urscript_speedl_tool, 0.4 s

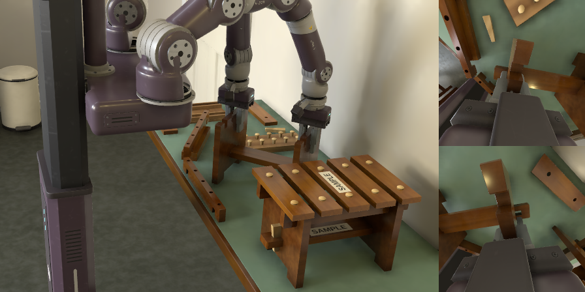R 280 701 1538, 0 100 1, 91 1 -42, 22. L 80 700 1658, 2 100 7, 91 1 -42, 22. Base. Camera 842, 2 42 91, 100 -5 0

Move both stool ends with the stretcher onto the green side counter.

speedl(in_tool([0.000, -0.002, 0.018, 0.00, 0.00, 0.00]), a=5) # right
rq_move(255) # right
speedl(in_tool([-0.001, 0.001, 0.018, 0.00, 0.00, 0.00]), a=5) # left
rq_move(254) # left
set_base([0.000, 0.000, 0.000])
